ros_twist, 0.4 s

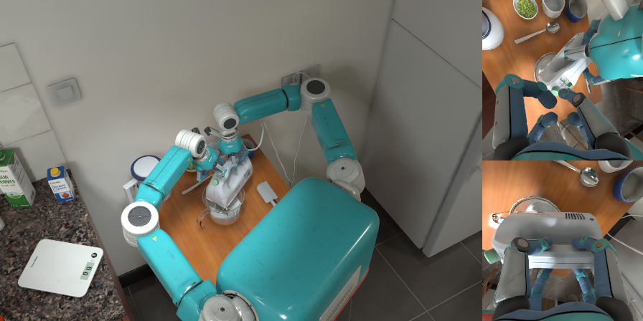R 452 -242 235, -4 -3 -100, -61 -79 5, 43, tips 0 -29 122, 28 0 122, 0 27 122, -28 0 122. L 450 -144 294, 5 -41 -91, 12 -90 41, 6, tips 0 0 123, 19 0 91, 0 -19 91, -19 0 91. Base. Camera -345 597 1561, 44 -49 -75, -77 -64 -3

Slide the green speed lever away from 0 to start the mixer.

right_twist: {linear: {x: 0.000, y: 0.000, z: 0.000}, angular: {x: 0.00, y: 0.00, z: 0.00}}
right_gripper: {position: 0.029}
right_thumb: {thumb_x: 0.000, thumb_y: 0.000, thumb_z: 0.000}
right_index: {index_x: 0.000, index_y: 0.000, index_z: 0.000}
right_middle: {middle_x: 0.000, middle_y: 0.000, middle_z: 0.000}
right_ring: {ring_x: 0.000, ring_y: 0.000, ring_z: 0.000}
left_twist: {linear: {x: -0.025, y: -0.020, z: -0.016}, angular: {x: 0.05, y: 0.01, z: 0.00}}
left_gripper: {position: 0.006}
left_thumb: {thumb_x: 0.000, thumb_y: 0.000, thumb_z: 0.000}
left_index: {index_x: 0.000, index_y: 0.000, index_z: 0.000}
left_middle: {middle_x: 0.000, middle_y: 0.000, middle_z: 0.000}
left_ring: {ring_x: 0.000, ring_y: 0.000, ring_z: 0.000}
cmd_vel: {linear: {x: 0.000, y: 0.000}, angular: {z: 0.000}}
